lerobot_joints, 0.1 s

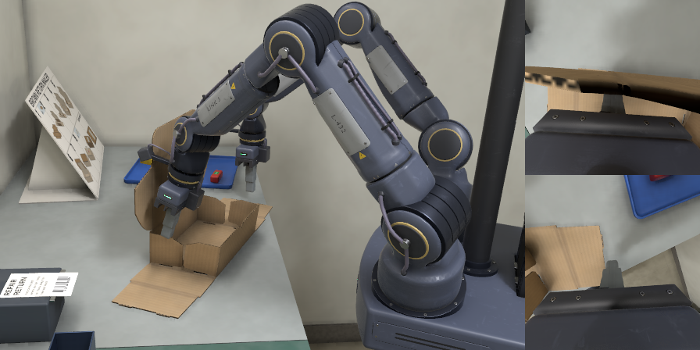R joints 0 44 -9 86 -18 50 5, 529 -261 39, -1 0 -100, 2 -100 0, 0. L joints -19 43 -11 93 -28 35 33, 560 126 79, 29 1 -96, 2 -100 0, 0. Torso joints 486. Base. Camera 20 1105 632, 31 -88 -36, -94 -34 4
{"right_j1.pos": 0.2, "right_j2.pos": 43.8, "right_j3.pos": -8.5, "right_j4.pos": 86.5, "right_j5.pos": -18.4, "right_j6.pos": 49.6, "right_j7.pos": 4.8, "right_grip.pos": 0, "left_j1.pos": -19.3, "left_j2.pos": 42.8, "left_j3.pos": -10.7, "left_j4.pos": 93.4, "left_j5.pos": -28.5, "left_j6.pos": 34.8, "left_j7.pos": 32.8, "left_grip.pos": 0, "t1.pos": 486.1, "forward.pos": 0.0, "left.pos": 0.0, "turn_left.pos": 0.0}

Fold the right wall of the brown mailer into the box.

{"right_j1.pos": -0.1, "right_j2.pos": 43.8, "right_j3.pos": -8.6, "right_j4.pos": 86.6, "right_j5.pos": -18.5, "right_j6.pos": 49.3, "right_j7.pos": 5.1, "right_grip.pos": 0, "left_j1.pos": -18.6, "left_j2.pos": 44.3, "left_j3.pos": -10.5, "left_j4.pos": 93.4, "left_j5.pos": -28.3, "left_j6.pos": 33.6, "left_j7.pos": 32.7, "left_grip.pos": 0, "t1.pos": 485.2, "forward.pos": 0.0, "left.pos": 0.0, "turn_left.pos": 0.0}
